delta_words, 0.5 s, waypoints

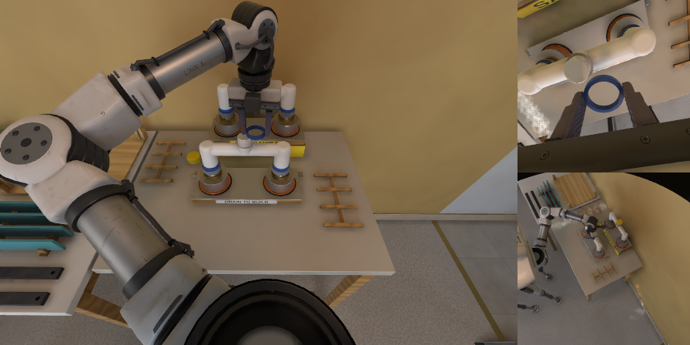R -8 345 448, 0 100 0, 99 0 -13, 49. Base. Camera 1420, 0 75 66, 100 0 0

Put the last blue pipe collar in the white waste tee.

R left 32 down 24 away 31 tipaway 0 close 4 B500500500
